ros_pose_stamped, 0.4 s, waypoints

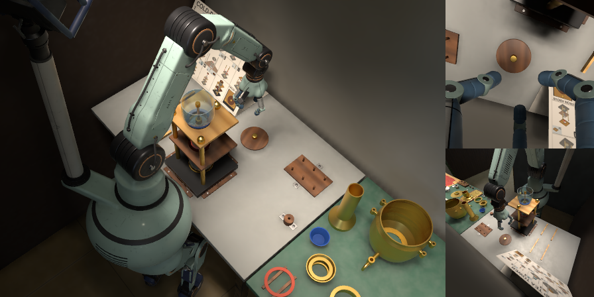R 429 -166 944, -1 1 -100, 56 83 0, 53, tips 0 -35 146, 30 17 146, -30 17 147. Base. Camera -583 -529 2256, 51 24 -83, 43 -90 1
pose: {position: {x: 0.4290, y: -0.1660, z: 0.9437}, orientation: {x: -0.290, y: -0.957, z: -0.003, w: 0.005}}
gripper: {position: 0.0531}
thumb: {thumb_x: 0.0000, thumb_y: -0.0346, thumb_z: 0.1464}
index: {index_x: 0.0301, index_y: 0.0172, index_z: 0.1462}
middle: {middle_x: -0.0297, middle_y: 0.0174, middle_z: 0.1467}
base: {forward: 0.0000, left: 0.0000, turn_left: 0.000}

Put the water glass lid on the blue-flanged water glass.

pose: {position: {x: 0.4429, y: -0.1870, z: 0.8022}, orientation: {x: -0.316, y: -0.949, z: -0.001, w: -0.001}}
gripper: {position: 0.0532}
index: {index_x: 0.0301, index_y: 0.0173, index_z: 0.1461}
middle: {middle_x: -0.0296, middle_y: 0.0176, middle_z: 0.1466}
